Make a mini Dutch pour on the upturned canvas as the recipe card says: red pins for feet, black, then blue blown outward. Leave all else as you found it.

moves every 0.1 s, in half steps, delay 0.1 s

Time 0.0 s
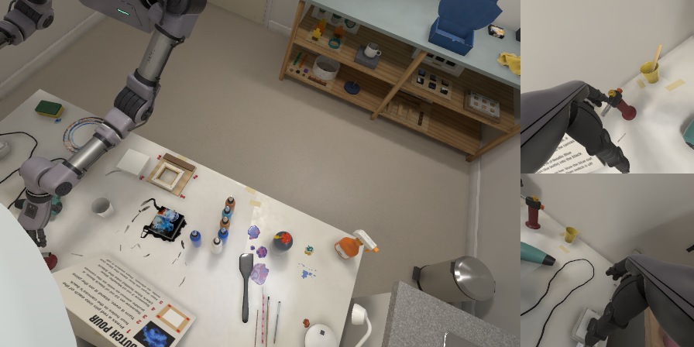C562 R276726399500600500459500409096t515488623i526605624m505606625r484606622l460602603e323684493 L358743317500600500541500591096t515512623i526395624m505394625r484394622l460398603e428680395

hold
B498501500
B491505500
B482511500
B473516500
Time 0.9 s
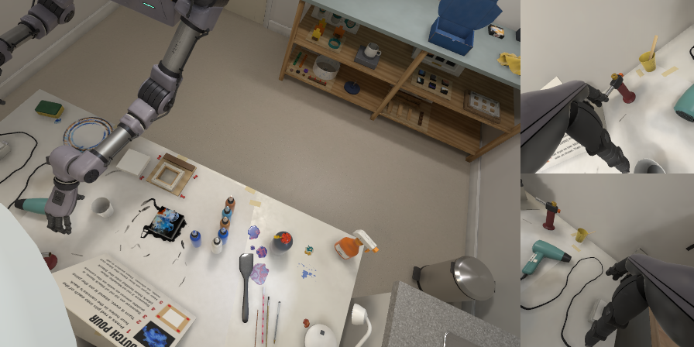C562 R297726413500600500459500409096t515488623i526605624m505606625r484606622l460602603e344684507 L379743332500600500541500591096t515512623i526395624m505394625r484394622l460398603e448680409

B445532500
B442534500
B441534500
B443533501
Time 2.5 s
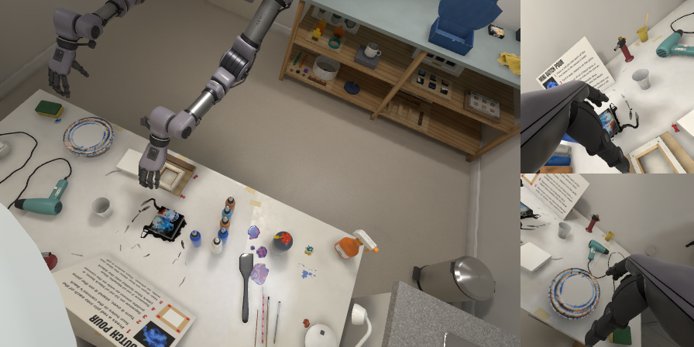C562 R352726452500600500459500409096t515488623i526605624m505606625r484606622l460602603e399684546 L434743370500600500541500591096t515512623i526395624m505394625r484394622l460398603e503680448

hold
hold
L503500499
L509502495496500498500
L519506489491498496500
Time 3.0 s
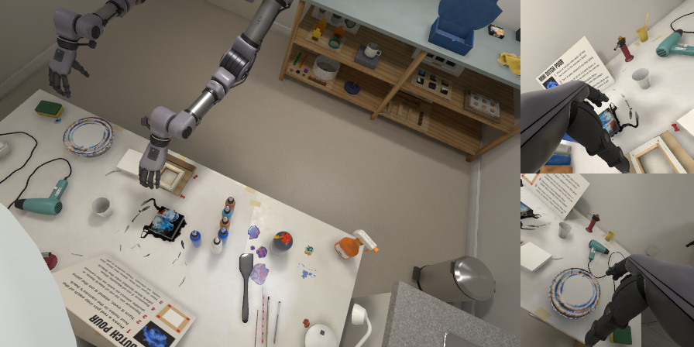C562 R352726452500600500459500409096t515488623i526605624m505606625r484606622l460602603e399684546 L434743370500600500541500591096t515512623i526395624m505394625r484394622l460398603e504680449

L534508481486496493500
L548510475480496490500
L562510468476496486500
L577508462469494482500
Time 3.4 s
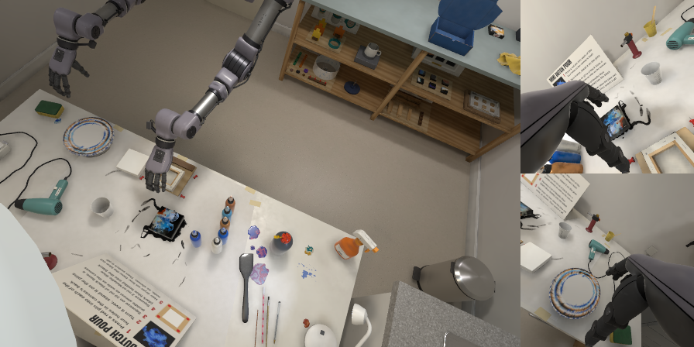C562 R352726452500600500459500409096t515488623i526605624m505606625r484606622l460602603e399684546 L443744365506599487539509592096t515512623i526395624m505394625r484394622l460398603e508684452

L586502460463496480500
L597494461458498477500
L602478456451500478500
L596454449443504481500
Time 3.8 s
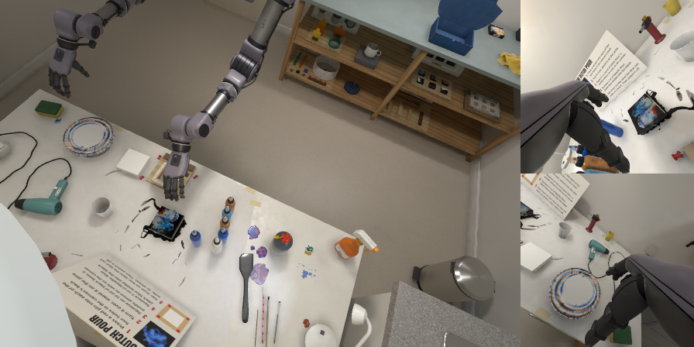C562 R352726452500600500459500409096t515488623i526605624m505606625r484606622l460602603e399684546 L463743355521589460540529587096t515512623i526395624m505394625r484394622l460398603e516689458

L585428448439510483500
L569410458436518484500
L557402475437528483500
L542396492441538480500
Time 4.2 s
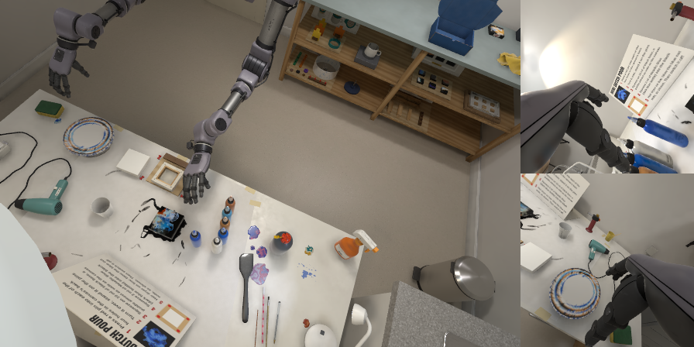C562 R352726452500600500459500409096t515488623i526605624m505606625r484606622l460602603e399684546 L480726344524559423553559561096t515512623i526395624m505394625r484394622l460398603e528694465

L519388503448550488500
L486386506463562507500e555502496
L463388511482568518500e545498477
L458400522500570518500
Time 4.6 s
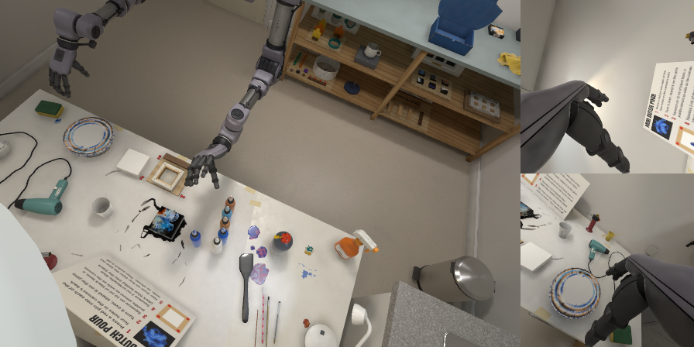C562 R352726452500600500459500409096t515488623i526605624m505606625r484606622l460602603e399684546 L480701344489530405569571514096t515512623i526395624m505394625r484394622l460398603e540695465

L465420534513568511500
L475440546522566500500
L489458550529558490500
L504474551536548482500
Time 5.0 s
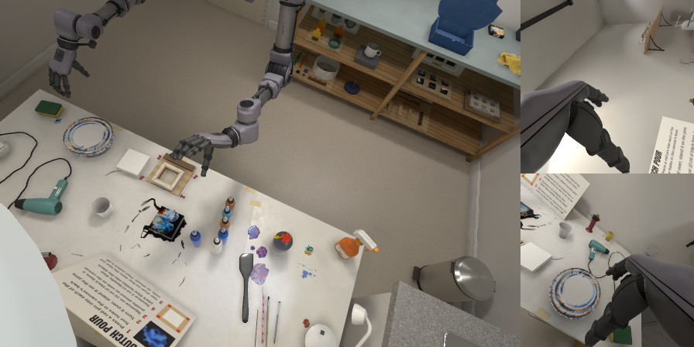C562 R352726452500600500459500409096t515488623i526605624m505606625r484606622l460602603e399684546 L472686353445538426566574489096t515512623i526395624m505394625r484394622l460398603e549693457

L517486551541540476500
L529494545541530471500
L539498539542520469500
L547502536541512467500
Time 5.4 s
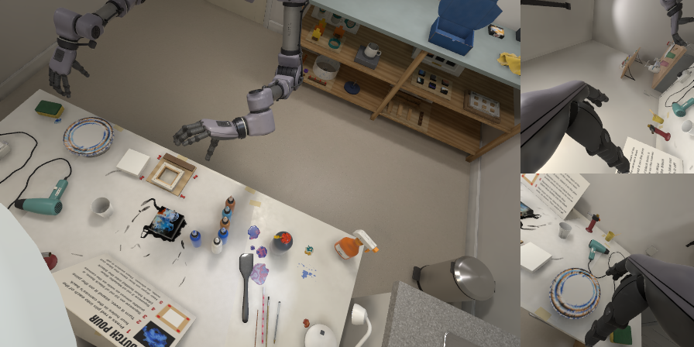C562 R352726452500600500459500409096t515488623i526605624m505606625r484606622l460602603e399684546 L477685364440568457577563491096t515512623i526395624m505394625r484394622l460398603e558689450

L549502531537504465500
L552500526534498468500
L548500519529494472500
L544500515524492474500
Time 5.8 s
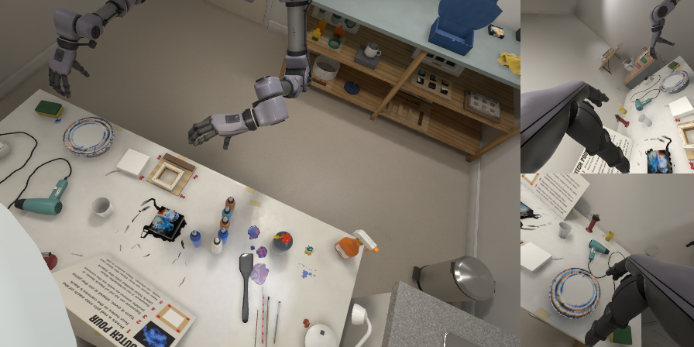C562 R352726452500600500459500409096t515488623i526605624m505606625r484606622l460602603e399684546 L489686372459589479590542504096t515512623i526395624m505394625r484394622l460398603e564686446

L539498512520492477500
L531496509515492483500
L522496506511494487500
L512500503506496492500
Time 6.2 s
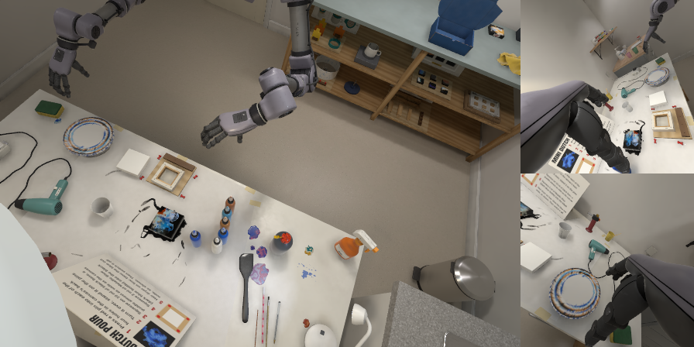C562 R352726452500600500459500409096t515488623i526605624m505606625r484606622l460602603e399684546 L497686375475596490595527515096t515512623i526395624m505394625r484394622l460398603e567684443

L504500502
L502500501
hold
hold
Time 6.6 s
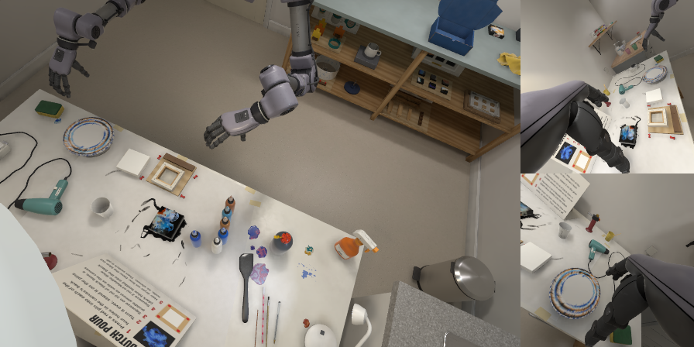C562 R352726452500600500459500409096t515488623i526605624m505606625r484606622l460602603e399684546 L499686375477597491596524516096t515512623i526395624m505394625r484394622l460398603e567683443

R510490494497494501500
R520478486496484500500
R535462475493474501500
R548448466490464502500
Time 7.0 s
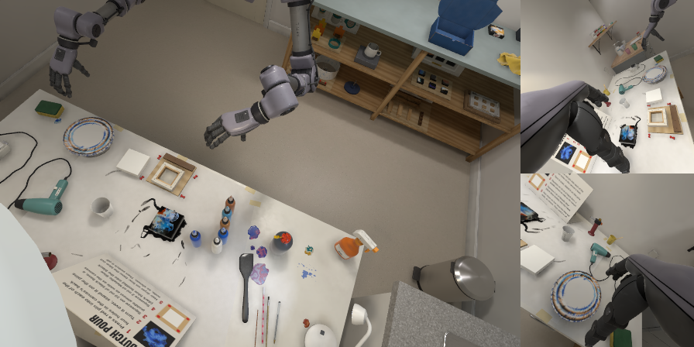C562 R355723449500600498467498406096t515488623i526605624m505606625r484606622l460602603e398683546 L499686375477597491596524516096t515512623i526395624m505394625r484394622l460398603e567683443

R557440461490458502500
R561434458488454501500
R561430457487452500500
R562432455487452500500
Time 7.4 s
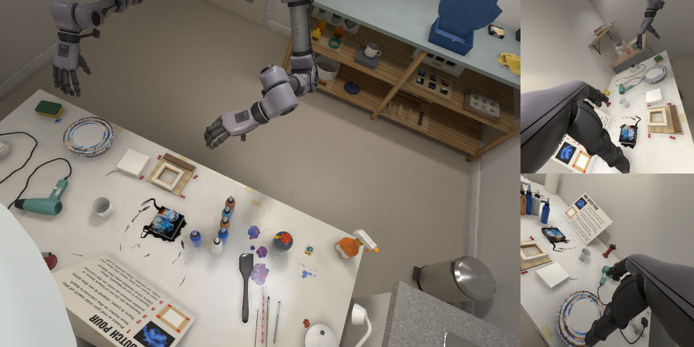C562 R368709440500599489498489401096t515488623i526605624m505606625r484606622l460602603e395683542 L499686375477597491596524516096t515512623i526395624m505394625r484394622l460398603e567683443

R562432455489454499500
R562432455489454499500
R558436459488456501500
R554440462488458501500
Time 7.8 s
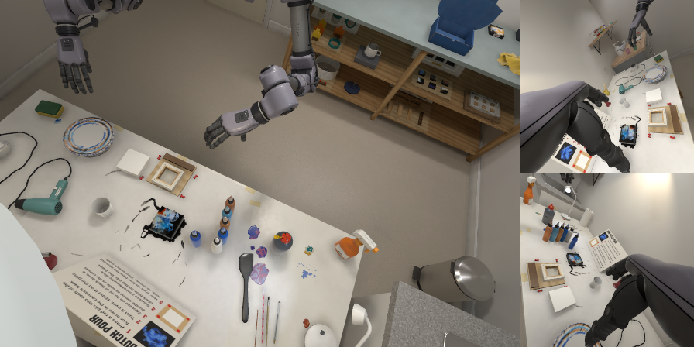C562 R381695430504598481532481407096t515488623i526605624m505606625r484606622l460602603e395684529 L499686375477597491596524516096t515512623i526395624m505394625r484394622l460398603e567684443

R539456470492468498500
R526472479495480497500
R513488491498490499500
R505496498
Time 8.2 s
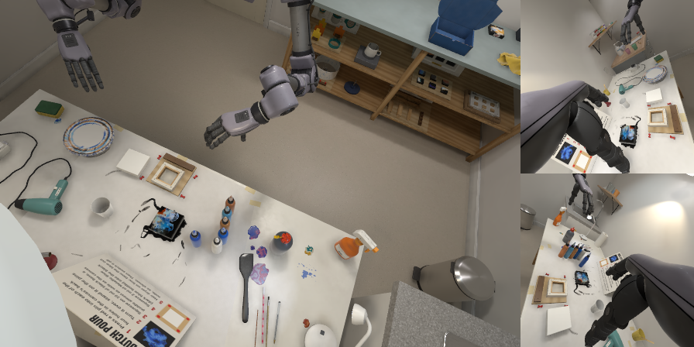C562 R389686424508597477551476417096t515488623i526605624m505606625r484606622l460602603e395684521 L499686375477597491596524516096t515512623i526395624m505394625r484394622l460398603e567683443

hold
hold
hold
hold
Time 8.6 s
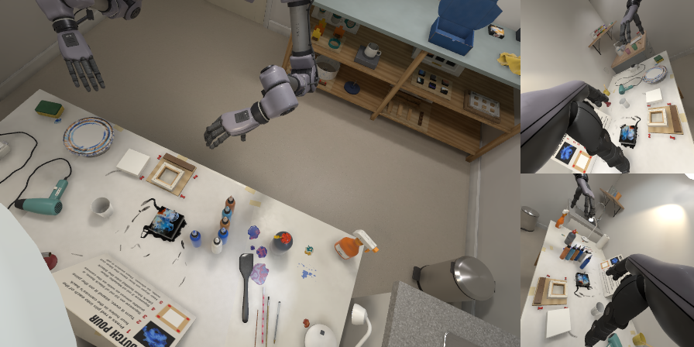C562 R389686424508597477551476418096t515488623i526605624m505606625r484606622l460602603e395683520 L499686375477597491596524516096t515512623i526395624m505394625r484394622l460398603e567683443

R500504500 L500502500
R500510500e500510500 L500510500e499510502
R500522500e500522500 L500522500e500524500
R500532500e499534502 L500532500e500534500
R500542500e501540503 L500542500e499540502
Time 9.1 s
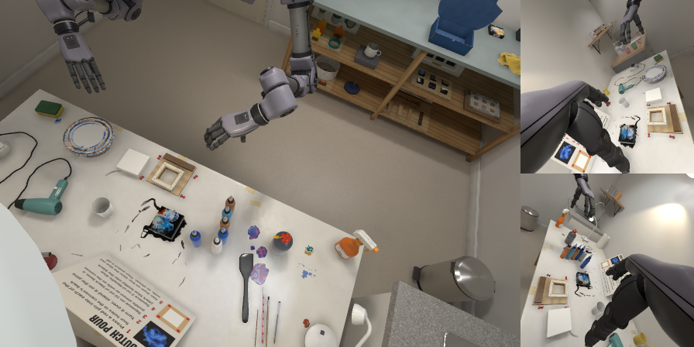C562 R389689424508597477551476418096t515488623i526605624m505606625r484606622l460602603e395688521 L499689375477597491596524516096t515512623i526395624m505394625r484394622l460398603e567688443

R500550500e505544503 L500550500e497544505
R500550500e504544502 L500548500e498544504
R500546500e502542501 L500546500e499544502
R500540500e499540502 L500542500e499542502
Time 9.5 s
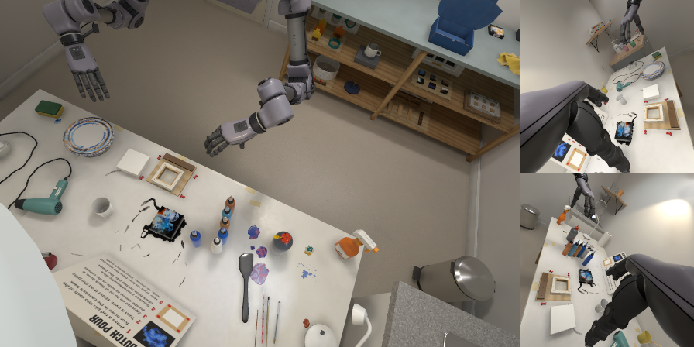C562 R389700424508597477551476418096t515488623i526605624m505606625r484606622l460602603e396697521 L499700375477597491596524516096t515512623i526395624m505394625r484394622l460398603e567697444

R500538500e500540500 L500538500e500540500
R500538500e500540500 L500538500e500540500
R500538500e500540500 L500536500e500540500
R500538500e500540500 L500538500e500540500
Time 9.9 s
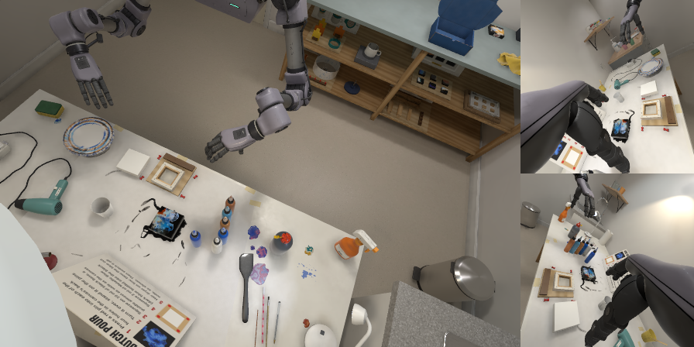C562 R389709424508597477551476418096t515488623i526605624m505606625r484606622l460602603e396706521 L499709375477597491596524516096t515512623i526395624m505394625r484394622l460398603e567706444

R500542500e500542500 L500542500e500542500
R500542500e500542500 L500542500e500542500
R500542500e500542500 L500542500e500542500
R500538500e500540500 L500538500e500540500
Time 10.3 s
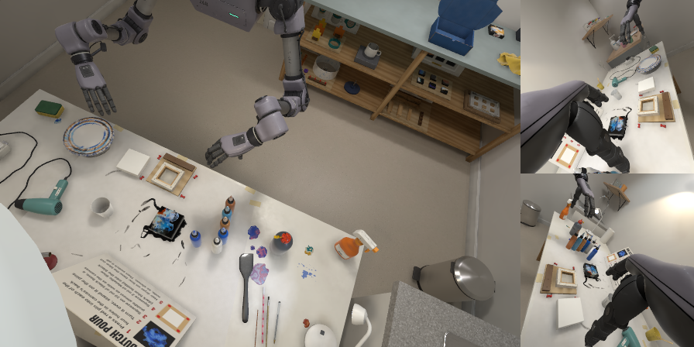C562 R389718424508597477551476418096t515488623i526605624m505606625r484606622l460602603e396715521 L499718375477597491596524516096t515512623i526395624m505394625r484394622l460398603e567715444

R498540499e500540500 L500540500e500540500
R498540499e500540500 L500540500e500540500
R500540500e500542500 L500540500e500542500
R502538501e500542500 L500540500e500542500
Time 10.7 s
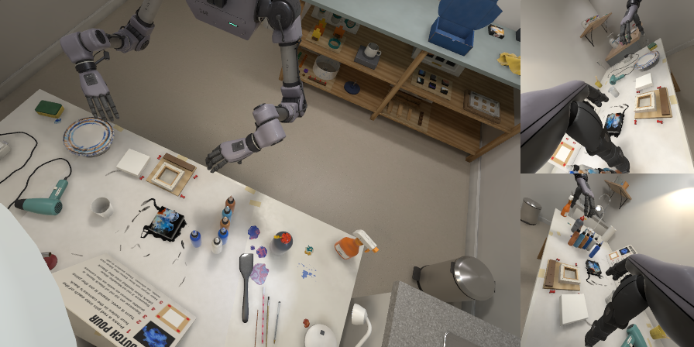C562 R389727424508597477551476418096t515488623i526605624m505606625r484606622l460602603e396724521 L499727375477597491596524516096t515512623i526395624m505394625r484394622l460398603e567724444

R500536500e497540501 L500536500e501540498
R500528500e494536499 L500528500e501536494
R500516500e496522498 L500514500e500522496
hold
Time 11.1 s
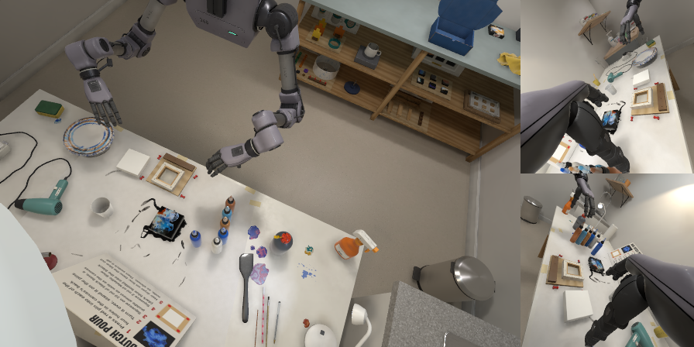C562 R389733424508597477551476418096t515488623i526605624m505606625r484606622l460602603e395731521 L499734375477597491596524516096t515512623i526395624m505394625r484394622l460398603e567731443

hold
hold
hold
L500502500
hold
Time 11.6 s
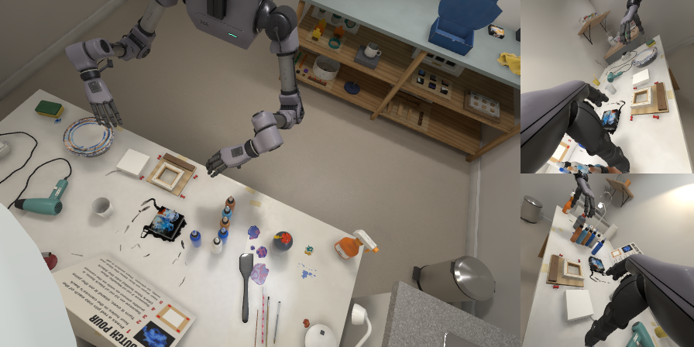C562 R389734424508597477551476418096t515488623i526605624m505606625r484606622l460602603e395731521 L499734375477597491596524516096t515512623i526395624m505394625r484394622l460398603e567731443

Rm500487500r500495501
Rm500461491r502472499l503485506
Rm500444468r505441477l510454501
Ri500499500m500456454r504443451l512439476
Rm500479461r502470453l508457452
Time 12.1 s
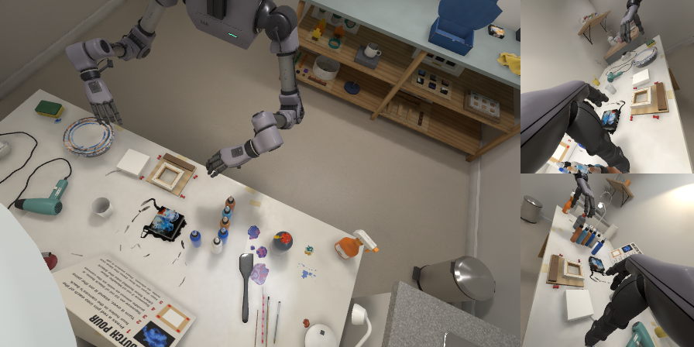C562 R389734424508597477551476418077t515488623i526605624m505554604r488557609l468567608e395731521 L499734375477597491596524516096t515512623i526395624m505394625r484394622l460398603e567731443

Rm500495481r500494470l503484461
Rm500499494r500500490
Rr500500495l500500495
Rr500500498l500500496 Lt502499500i500499499
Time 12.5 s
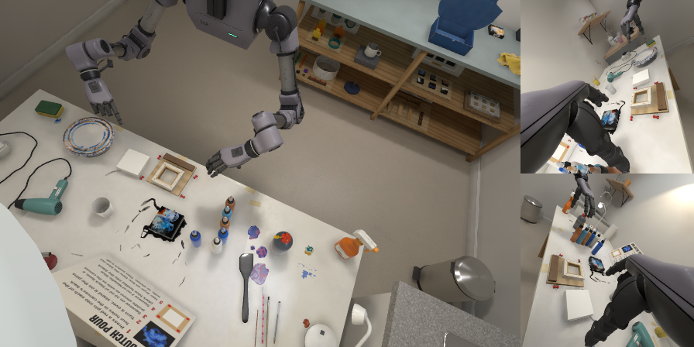C562 R389734424508597477551476418071t515488623i526604624m505543575r489540568l473537563e395731521 L499734375477597491596524516096t515512623i526395624m505394625r484394622l460398603e567731443

Lt527482502i501494497m500494499r500498500
Lt554452492i502477488m500480496r499489496l499497498
Lt555425473i503470481m500467488r498475488l498492494
Lt522413456i503474480m500467484r497472483l497485488
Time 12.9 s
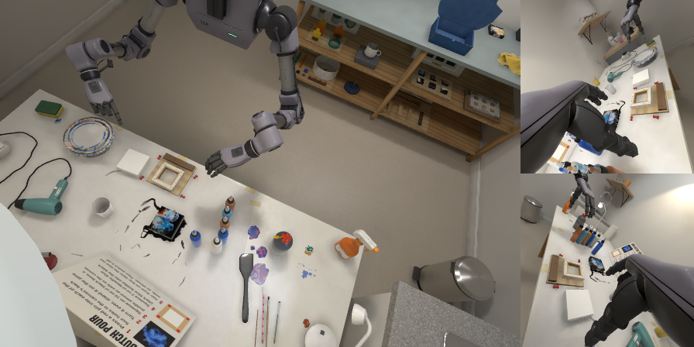C562 R389734424508597477551476418071t515488623i526604624m505543575r489540566l473537559e395731521 L499734375477597491596524516087t559481621i528379617m505379623r483386619l460397603e567731443

Lt489431460m500480486l496483485
Lt478462478m500490491r499490491l497488489
Lt488488493i500501501m500494494r499494495l499495495
Lt495503504i498518515m500512509r500501501
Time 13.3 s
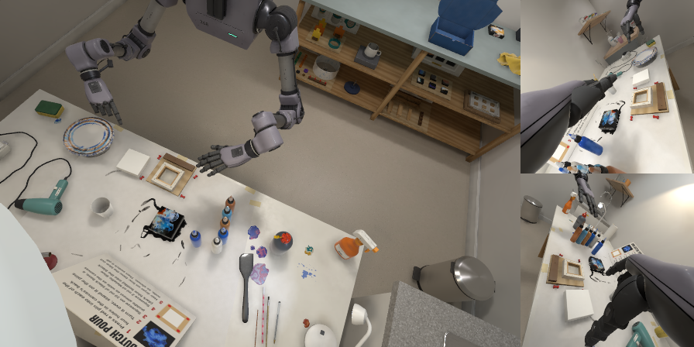C562 R389734424508597477551476418071t515488623i526604624m505543575r489540566l473537559e395731521 L499734375477597491596524516030t562400576i530359600m505351606r480360603l456380588e567731443

Lt494517511i495549527m500557521r503534518l503515511
Lt485531512i493571523m500595496r508582508l512554515
Lt473541505i493568508m500584461r508591467l516577487
Lt469539495m500544451r504559447l512560462
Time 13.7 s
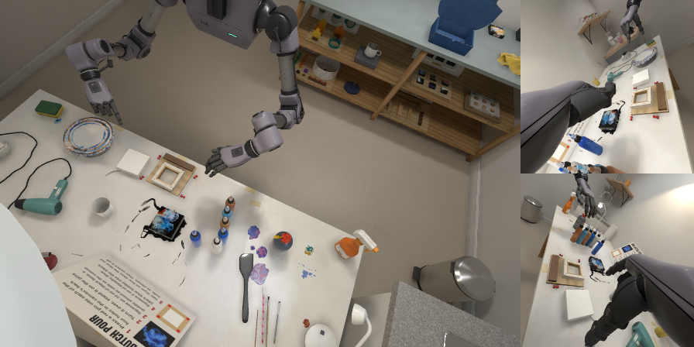C562 R389734424508597477551476418071t515488623i526604624m505543575r489540566l473537559e395731521 L499734375477597491596524516000t550422588i523420629m505433616r487424617l465420605e567731443

Lt479524493i499517497m500511471r501517460l505526462
Li500504499m500501491
Lt497503498i500501500m500500497r500500496l500501494
R497502501499504502500t500503501i499493501 Lt497503498i500505498l500499496
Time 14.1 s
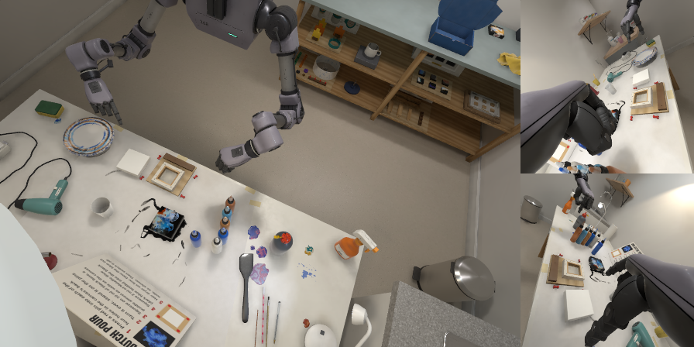C562 R389734424508597477551476418071t515488623i526604624m505543575r489540566l473537559e395731521 L499734375477597491596524516000t524453582i521448626m505456575r489460567l473463563e567731443

R494506504500508504500t500506501i499490501
R488510507503516508500t500509501i499488501 Ll500499498
R477518511505528513500t500510500i499490497 Li500501500
R471526515506538521500t500510499i499490492
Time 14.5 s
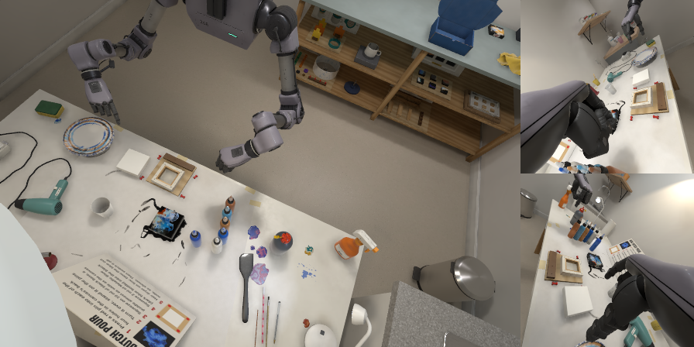C562 R386735425502597478544479413057t515496624i525592626m505543574r489540566l473537559e399733522 L499734375477597491596524516000t521456580i520452624m505456574r489460566l473462560e567731443

R467532517506544523500t500510494i499490488
R464532518508548524500t500510490i499491488
R460532518507548526500t500510487i499491492
R463532517507546526500t500510490i499491497
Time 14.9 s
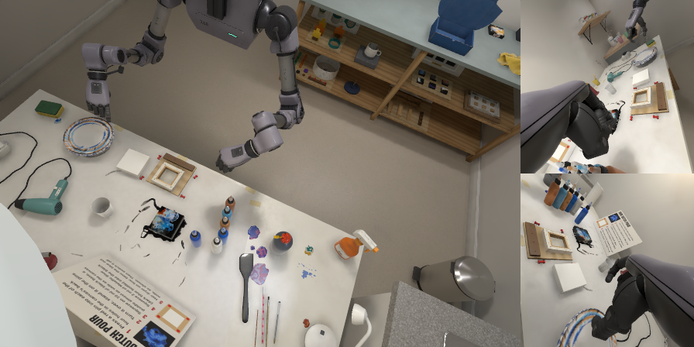C562 R378742429480597485516489402035t515510617i524577612m505543574r489540566l473537559e415740520 L499734375477597491596524516000t521456580i520453625m505456574r489460566l473462560e567731443

R463534517507548526500t500510494i499490499
R463534517507550526500t500510498i499495500
R461534516509548527500i499495500
R461534516509546527500t500503500i500496500
